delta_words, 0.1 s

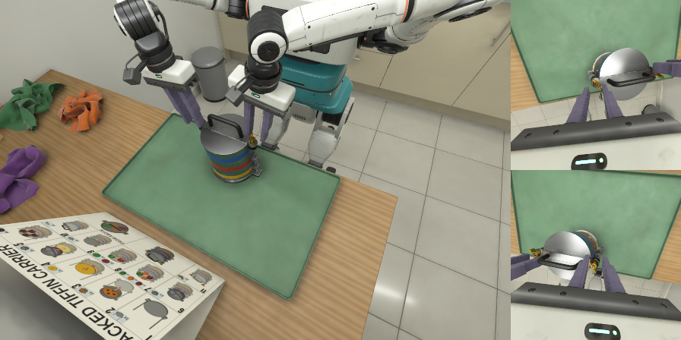R -202 492 461, 14 99 -7, -87 15 47, 31. L -33 493 408, -13 99 6, -87 -14 47, 31. Base. Camera 679, -6 85 52, 100 7 0

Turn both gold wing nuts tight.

R left 18 down 1 near 1 tipaway 0 close 1 L right 18 away 1 tipaway 0 close 1
